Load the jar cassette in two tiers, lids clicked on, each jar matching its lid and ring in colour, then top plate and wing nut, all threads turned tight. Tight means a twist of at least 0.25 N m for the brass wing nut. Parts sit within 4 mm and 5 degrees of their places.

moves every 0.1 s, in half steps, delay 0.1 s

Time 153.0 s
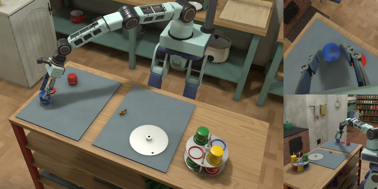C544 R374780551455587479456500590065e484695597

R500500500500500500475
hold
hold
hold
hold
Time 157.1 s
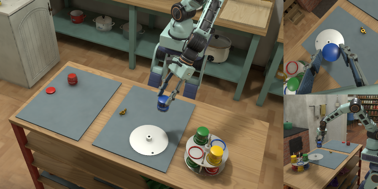C544 R530741502457586473447500585053e592641592

R609500468
R606498468500498500500
R607498467498496499500
R607500467
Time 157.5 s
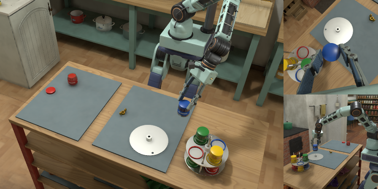C544 R554741495457586473446499584053e603647593

R604500463500498500500
R600500458500498500500
R595500448
R585500437498496499500
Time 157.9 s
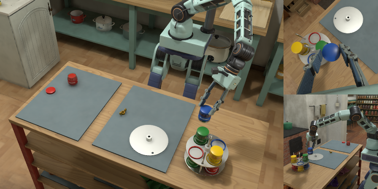C544 R576741486458586472444499583053e611655590

R562506421
R541516413
R520546428498496499500
R510568452
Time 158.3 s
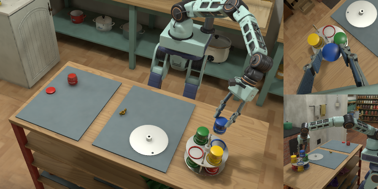C544 R589744469458586472443499582053e610670578

R506568475
R501554491
R498538499
R500524500
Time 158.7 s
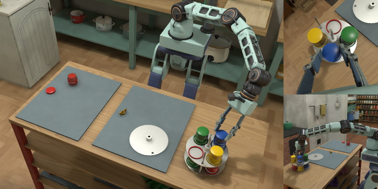C544 R590758465459586471442500582053e608681571

R500516500
R500510500
hold
hold
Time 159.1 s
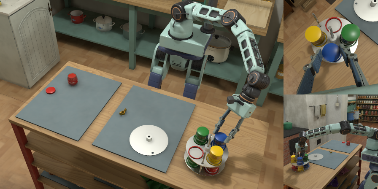C544 R590761465459586470442500581053e609683571

R500502500500500500514
hold
hold
hold
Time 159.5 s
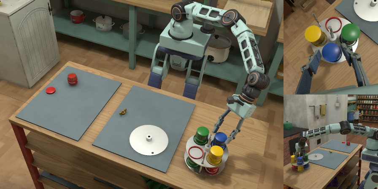C544 R590762465459586471442500581067e609683571

R499488502
R497466501
R483448508
R456442522501502498500e500446523
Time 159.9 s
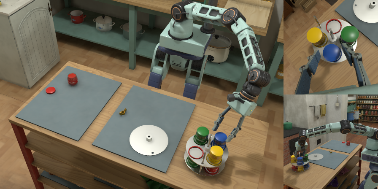C544 R589757465459586470442500581067e608681571

R430450535501504498500
R413464543
R403480548502504501500
R402490550
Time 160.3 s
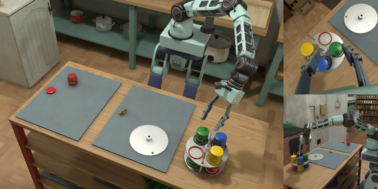C544 R573748473459587471443501582067e607668578

R402496550501504498500
R399498551501504498500
R399498551502504501500
R400500549502504501500
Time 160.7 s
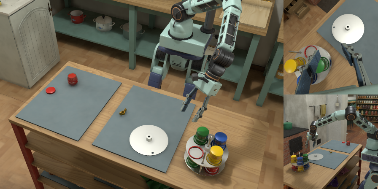C544 R551747484459587473445501584067e602656582

R400500549501504498500
R399500551501504498500
R399500551502504501500
R403500548502504501500
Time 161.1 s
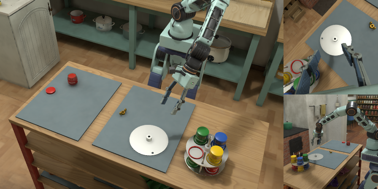C544 R529747495459588474447501585067e592647585

R400500549
R400500549501504498500
R402500550e450482502
R402500550500504500500e450486502
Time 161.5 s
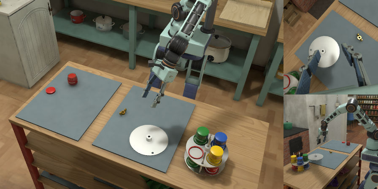C544 R508747506459588476450501586067e581642586

R400498549500504500500
R400498549501504498500
R399500551501504498500
R399500551502504501500
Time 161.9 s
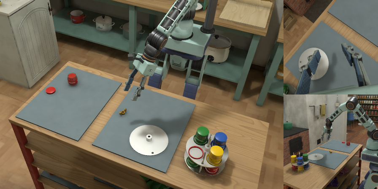C544 R486747517460589477452501588067e568638587

R400500549500504500500
R400498549
R399498551500504500500
R400500549
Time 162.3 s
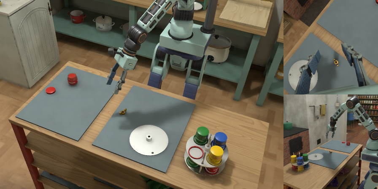C544 R464747528459589478454500589067e553637589

R402502550501504498500
R399500551
R400498549500502500500
R400500549500504500500
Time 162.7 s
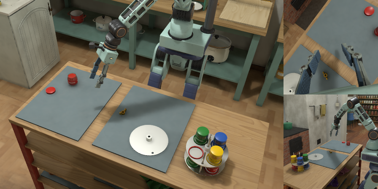C544 R442747539460589480456500590067e537639591

R402500550
R402500550500502500500
R399500551500504500500
R400500549500504500500
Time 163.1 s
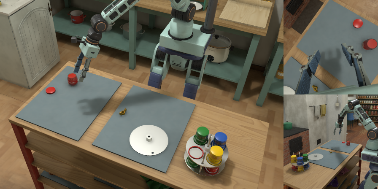C544 R421747550460590481458500591067e522643594

R400502549500504500500
R402504550e434546512
R402514550500502500500
R404526550502504501500
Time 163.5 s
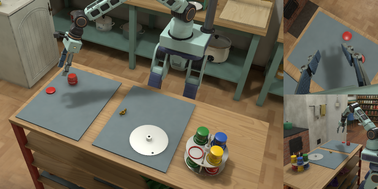C544 R399748561460590483460500592067e507652597

R411542546
R421560538499504502500
R436580532500504500500
R454594521
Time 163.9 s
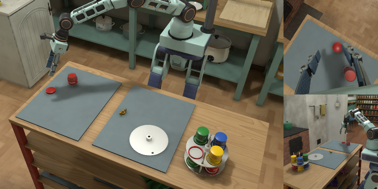C544 R381759571461591485463500593067e492668601

R472590511499502502500
R488572504499504502500
R497546501
R500520500
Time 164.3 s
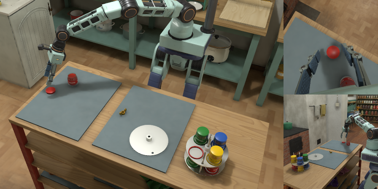C544 R375776574461591486465500594067e484683603

hold
hold
hold
R500516500
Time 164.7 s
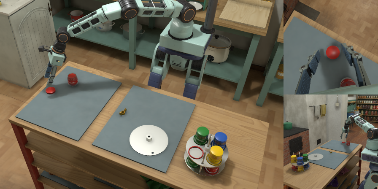C544 R375777574460591486465499594067e484684603

R500534500
R500550500
R498554499
R500548500
